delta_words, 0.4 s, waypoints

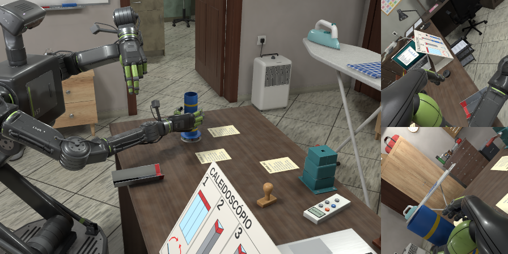R -3 659 1509, 24 0 97, 97 0 -24, 65, tips 15 8 125, 21 87 126, 4 89 126, -13 90 122, -28 91 108. L -198 464 1271, 1 100 0, -31 0 95, 96, tips 15 12 123, 23 -106 124, 6 -106 125, -10 -40 67, -21 -39 60. Base. Camera 796, 0 44 90, 100 0 0

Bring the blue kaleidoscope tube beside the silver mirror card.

R right 5 away 20 tipaway 0 open 5t500496500i500501500m500501500r500500500l500501500 L right 0 ccw 1 close 1t500500500i499500500m500500500r500500500l500500500 B500500500
